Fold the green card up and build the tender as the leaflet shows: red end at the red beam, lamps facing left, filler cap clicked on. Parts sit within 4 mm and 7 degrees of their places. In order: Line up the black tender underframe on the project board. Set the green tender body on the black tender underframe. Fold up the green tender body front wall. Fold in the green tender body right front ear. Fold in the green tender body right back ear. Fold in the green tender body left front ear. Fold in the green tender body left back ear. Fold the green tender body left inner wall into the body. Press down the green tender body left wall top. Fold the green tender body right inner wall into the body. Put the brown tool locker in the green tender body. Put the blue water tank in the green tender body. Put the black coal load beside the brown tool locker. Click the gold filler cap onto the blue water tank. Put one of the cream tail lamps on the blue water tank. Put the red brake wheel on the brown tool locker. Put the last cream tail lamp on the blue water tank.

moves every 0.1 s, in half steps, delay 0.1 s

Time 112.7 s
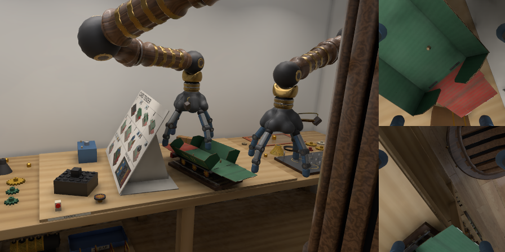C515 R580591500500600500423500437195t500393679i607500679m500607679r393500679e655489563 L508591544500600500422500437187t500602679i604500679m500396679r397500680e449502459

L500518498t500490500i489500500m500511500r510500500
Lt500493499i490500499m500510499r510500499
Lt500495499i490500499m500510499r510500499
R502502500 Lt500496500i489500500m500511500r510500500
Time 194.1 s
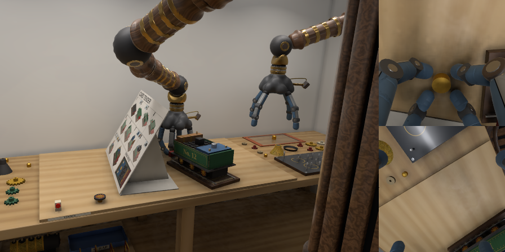C515 R589571563500600500422500438195t500393679i607500679m500607679r393500679e685460562 L493613572499600500598501481042t500531679i531500679m500469679r469501679e466505478

Lt500498500i497500500m500503500r503499500
Lt500495500i495500500m500505500r505499500
Lm500505500
Lt500495500i495500500m500505500r505500500
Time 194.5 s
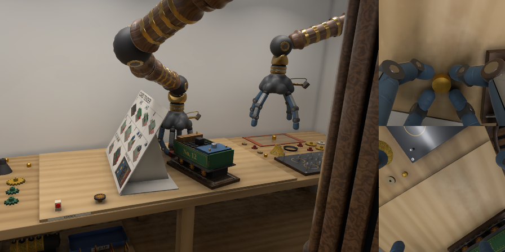C515 R589571563500600500422500438195t500393679i607500679m500607679r393500679e685460562 L493613572499600500598501481034t500527679i527500679m500473679r473500679e466505478

Lt500495500i495500500m500505500r505500500
Li495500500m500505500r505500500
Lt500495500i495500500m500506500r505500500
Lt500495500i495500500m500506500r505500500
